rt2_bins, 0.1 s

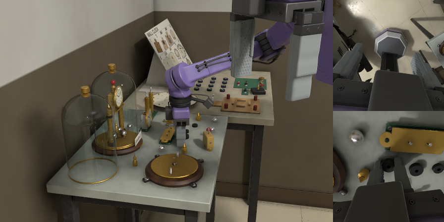R 330 -481 15, 0 0 -100, -41 -91 0, 23. L 531 126 414, 0 0 -100, 0 -100 0, 94. Base. Camera 836 473 551, -40 -84 -37, -90 44 -2

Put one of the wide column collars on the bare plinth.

0 128 128 132 128 128 128 254 128 128 128 128 128 128 0 128 128 128
